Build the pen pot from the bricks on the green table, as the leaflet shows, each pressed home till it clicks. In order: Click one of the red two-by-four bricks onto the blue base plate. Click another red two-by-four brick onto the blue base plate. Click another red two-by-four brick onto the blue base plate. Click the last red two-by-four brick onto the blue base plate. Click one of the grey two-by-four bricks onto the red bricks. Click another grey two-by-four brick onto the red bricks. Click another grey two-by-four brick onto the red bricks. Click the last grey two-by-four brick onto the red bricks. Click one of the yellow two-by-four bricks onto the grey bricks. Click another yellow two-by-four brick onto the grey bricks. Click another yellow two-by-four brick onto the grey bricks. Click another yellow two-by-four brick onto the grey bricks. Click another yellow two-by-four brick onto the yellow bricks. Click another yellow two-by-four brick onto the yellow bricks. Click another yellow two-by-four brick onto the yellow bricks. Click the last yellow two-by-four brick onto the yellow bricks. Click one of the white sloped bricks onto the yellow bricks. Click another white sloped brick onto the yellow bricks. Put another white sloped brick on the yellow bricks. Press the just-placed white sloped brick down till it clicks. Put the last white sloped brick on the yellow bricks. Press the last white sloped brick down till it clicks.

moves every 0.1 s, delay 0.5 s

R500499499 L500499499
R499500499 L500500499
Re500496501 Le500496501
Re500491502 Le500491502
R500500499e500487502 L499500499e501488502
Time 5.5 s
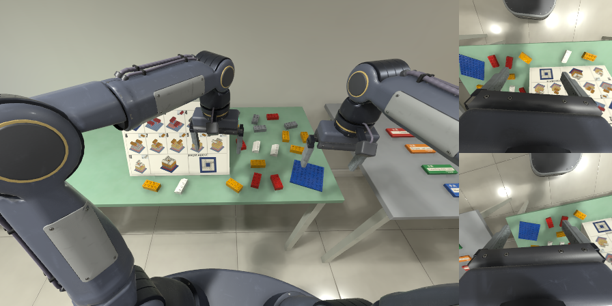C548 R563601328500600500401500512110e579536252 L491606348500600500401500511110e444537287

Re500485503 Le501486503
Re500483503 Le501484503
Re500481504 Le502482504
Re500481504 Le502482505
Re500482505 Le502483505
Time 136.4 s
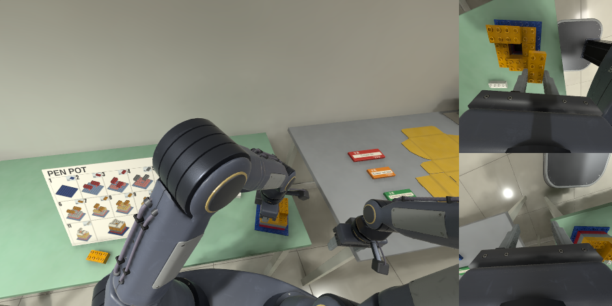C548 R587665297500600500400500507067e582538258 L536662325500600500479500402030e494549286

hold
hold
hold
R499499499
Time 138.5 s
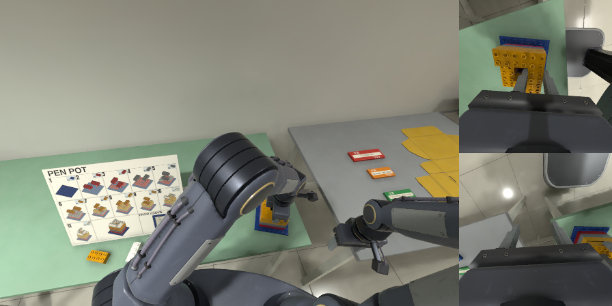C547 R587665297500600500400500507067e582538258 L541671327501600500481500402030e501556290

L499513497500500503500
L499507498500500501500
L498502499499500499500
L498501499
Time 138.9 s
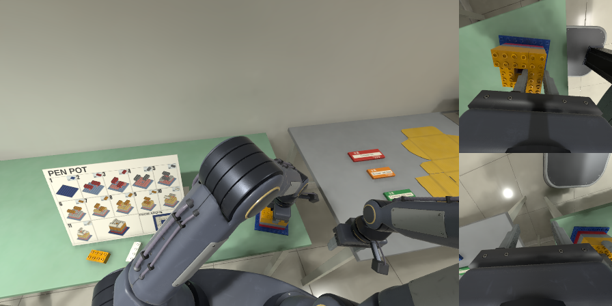C547 R587665297500600500400500507067e583538258 L541672327497600501481500402030e504557289

hold
hold
hold
L498500499500501499536
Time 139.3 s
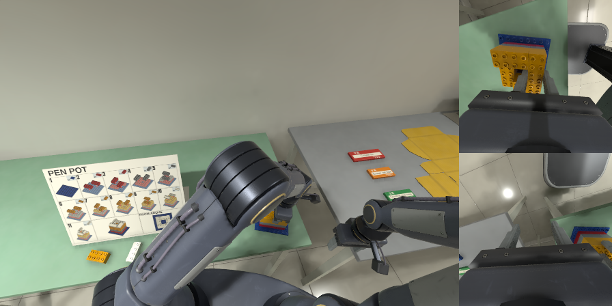C548 R587665297500600500400500507067e582538258 L541672326495600501482500402030e504557288

hold
L499499499
hold
L499497499
L499494499
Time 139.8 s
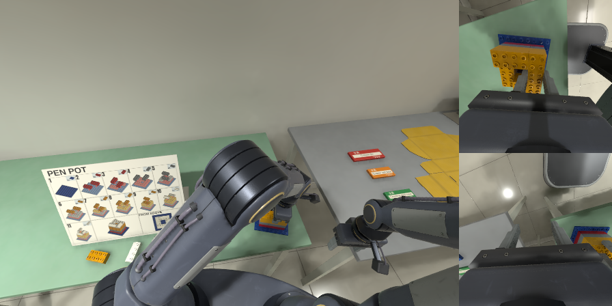C548 R587664297500600500400500507067e582538257 L540672326495600501481500402030e504557288

L499487499499500498500
L496481499e485488501
L478481495500499498500
L457485491
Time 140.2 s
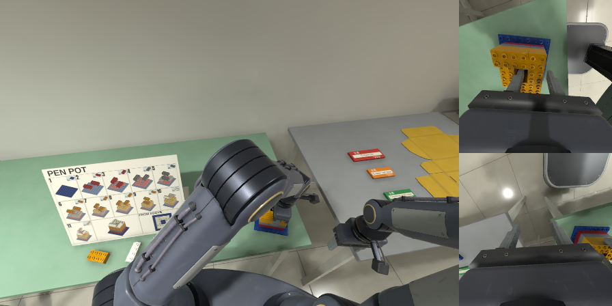C548 R587664297500600500400500507067e582538257 L540672326495600501481500402062e503557288

L445493489
L440500489
L439504489
L440505488
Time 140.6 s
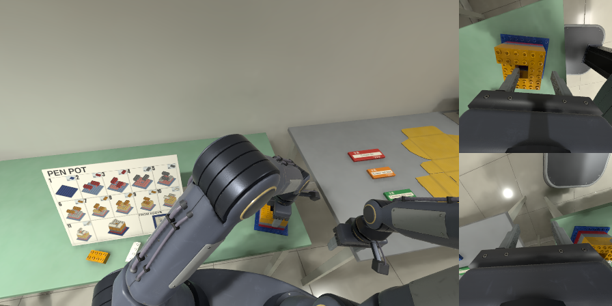C548 R587664297500600500400500507067e582538257 L539666326498600500481500402066e497551287

L440505488
L440505488
L439505488
L438505488500500500500
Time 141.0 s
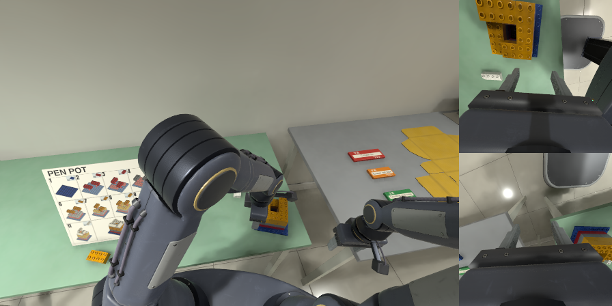C548 R587664297500600500400500507067e582538258 L515664322499600501482500402066e482542286

L440504488
L440504488
L439505488
L440505489
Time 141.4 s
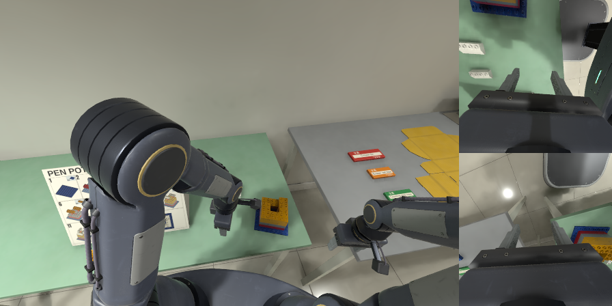C548 R587664297500600500400500507067e582538258 L489666317499600501481500402066e468538286

L439505489500499500500
L439505489
L438505489
L439505489
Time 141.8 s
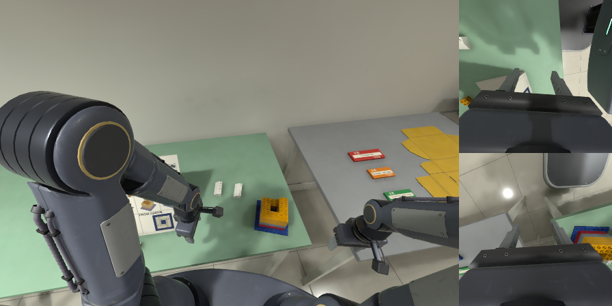C548 R587664297500600500400500507067e583538258 L463668312499600500481500402066e452536287

L437505489
L438505489
L440506489
L441508490
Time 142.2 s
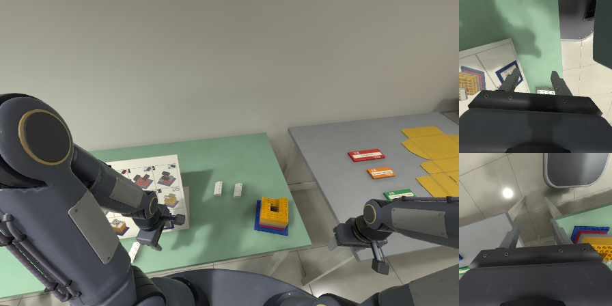C548 R587664297500600500400500507067e583538258 L438671308501600500482501402066e434537285

L446513490499500500500
L455517491
L473518494
L488515497
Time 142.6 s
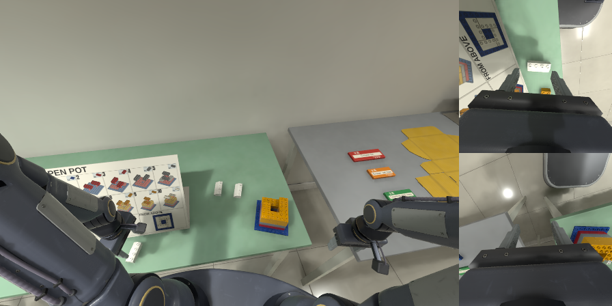C548 R588664297500600500400500507067e583538258 L411673303500600501482501402066e420540281

L496509499
hold
hold
hold
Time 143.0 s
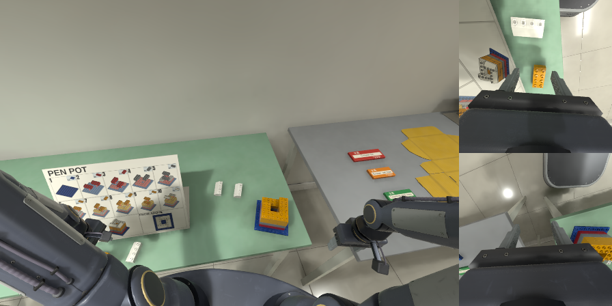C548 R588664297500600500400500507067e583538258 L390679300501600500482500402066e409547285

hold
L501499499
L502499499
hold
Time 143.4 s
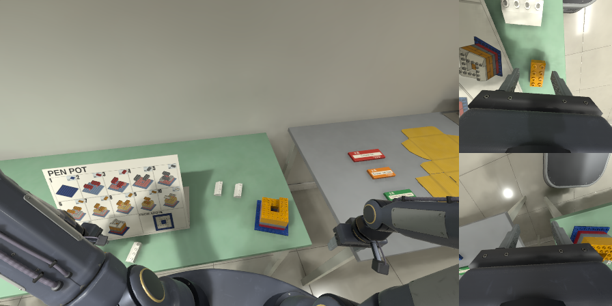C548 R588664297500600500400500507067e583538258 L388683299500600500482500402066e407549287

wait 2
L500509497501500500460
L500518495501499500460
L500514495500499500460
hold
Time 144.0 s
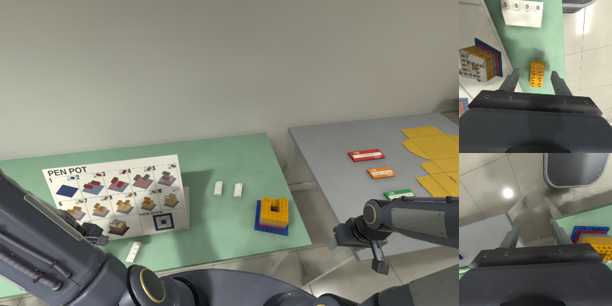C548 R588664297500600500400500507067e583538258 L389683299500600500482500402066e408549286

L500499499500500500460
L501499499500500500460
L500499499500500500469
L500498499
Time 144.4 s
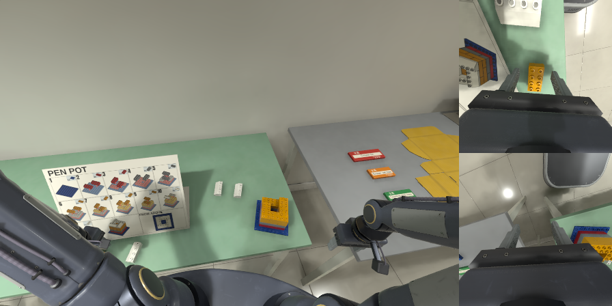C548 R588664297500600500400500507067e583538258 L389688298500600500483500401059e404553288

L500489500
L504478500
L516465503
L530459508
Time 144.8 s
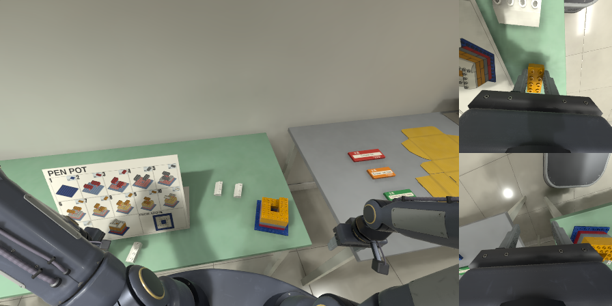C548 R588664297500600500400500507067e583538258 L389688298500600500483500401030e404553288

L545468513
L556482515e523486484
L560491516500501500500
L561494517
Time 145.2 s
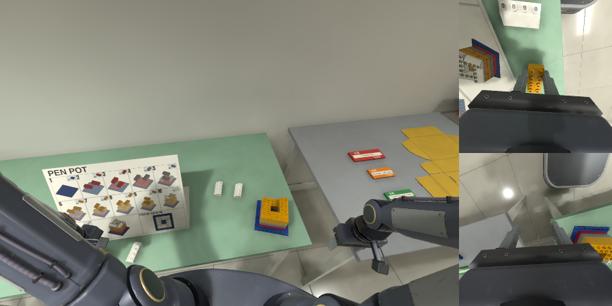C548 R588664297500600500400500507067e583538258 L392679299500600500483500401030e411546284

L562495518
L562495518
L563495517
L561496517
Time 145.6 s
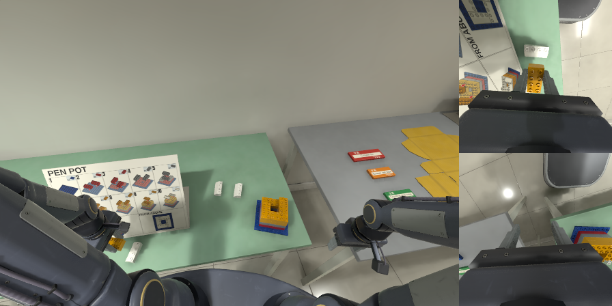C548 R588664297500600500400500507067e583538258 L414669305499600500482500402030e423538277

L562496518
L561496517
L562495517
L561495517
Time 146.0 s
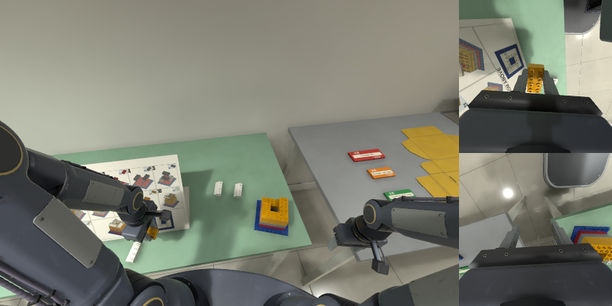C548 R587664297500600500400500507067e583538258 L440667313499600500482500402030e433537282

L561495518
L562496518e533509514
L561496517
L560495517
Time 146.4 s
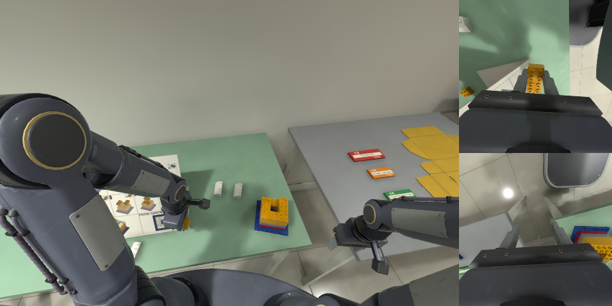C548 R587664297500600500400500507067e583538258 L467665320499600500482500402030e448537289

L562495518
L561495518500501499500
L560495517
L560496517
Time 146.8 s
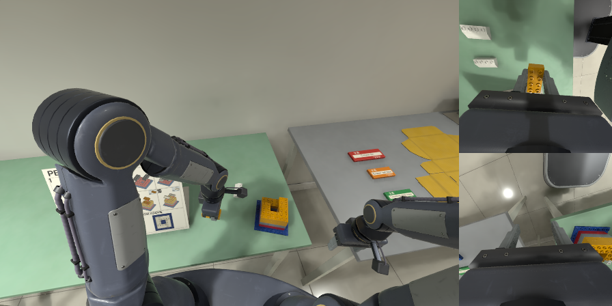C548 R587664297500600500400500507067e582538257 L493663328499600500482500402030e464540294

L556499516
L549503514
L534507509
L517509504
